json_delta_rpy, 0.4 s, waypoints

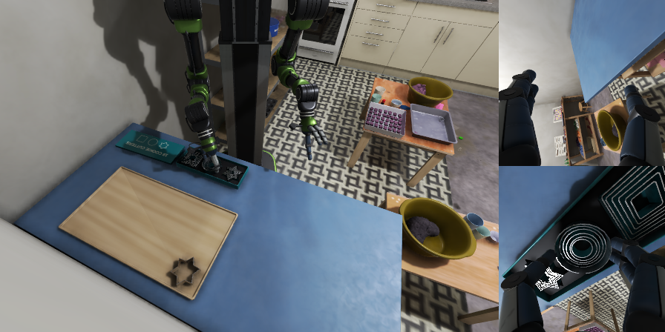R 401 -155 841, 0 1 -100, -87 -49 -1, 78, tips 0 -47 146, 12 49 147, -12 48 147. L 422 274 941, 94 14 -32, -31 -5 -95, 126, tips 0 75 145, 12 -74 147, -12 -74 147. Base. Camera 1058 -22 1612, -64 3 -77, 3 100 1

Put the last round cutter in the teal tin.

{"right": {"position": {"x": -0.3, "y": 0.7, "z": -9.1}, "grip": 0.51, "thumb": {"thumb_x": 0.0, "thumb_y": 6.4, "thumb_z": 0.0}, "index": {"index_x": 0.0, "index_y": -4.7, "index_z": 0.1}, "middle": {"middle_x": 0.0, "middle_y": -6.7, "middle_z": 0.0}}, "left": {"position": {"x": -0.1, "y": 0.1, "z": 0.0}}, "base": {"forward": 0.0, "left": 0.1, "turn_left": 0.0}}
